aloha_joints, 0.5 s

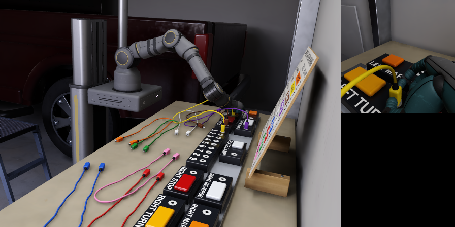R joints 1 62 -25 75 -88 -71 111, 594 17 48, -17 69 -70, 96 27 4, 9, tips 16 23 90, 15 52 91, 6 37 53. Torso joints 565. Base. Camera 775 -1322 432, -33 90 -29, 93 36 6
[0.023, 1.076, -0.444, 1.304, -1.531, -1.245, 1.942, 0.11, 0.016, 0.023, 0.090, 0.015, 0.052, 0.091, 0.006, 0.037, 0.053, 0.565, 0.000, 0.000, 0.000]

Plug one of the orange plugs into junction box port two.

[0.169, 1.107, -0.508, 1.022, -1.620, -1.407, 2.141, 0.14, 0.015, 0.023, 0.090, 0.015, 0.056, 0.091, 0.006, 0.037, 0.061, 0.566, 0.000, 0.000, 0.000]
